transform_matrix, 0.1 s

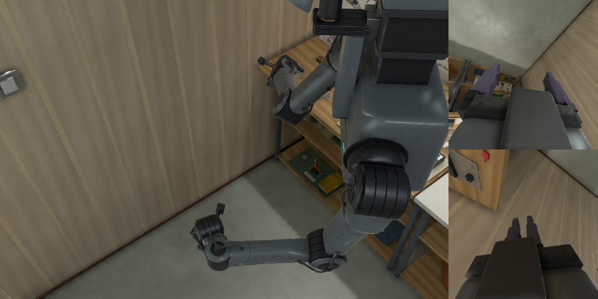R 305 -708 100, 31 -46 -83, 23 88 -41, 17. L 446 103 136, 10 -28 -95, 90 -39 21, 94. Base. Camera 236 834 1496, 12 -63 -76, -99 -12 -6
right matrix: -0.924 0.225 0.309 0.305 0.060 0.884 -0.464 -0.708 -0.377 -0.410 -0.830 0.100; gripper: 0.017
left matrix: 0.434 0.895 0.099 0.446 0.875 -0.393 -0.283 0.103 -0.214 0.209 -0.954 0.136; gripper: 0.094
base: 0.000 0.000 0.000

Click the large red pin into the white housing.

right matrix: -0.942 -0.105 0.319 0.287 -0.259 0.832 -0.491 -0.716 -0.214 -0.545 -0.811 0.093; gripper: 0.020
left matrix: 0.434 0.895 0.099 0.446 0.875 -0.393 -0.283 0.103 -0.214 0.210 -0.954 0.136
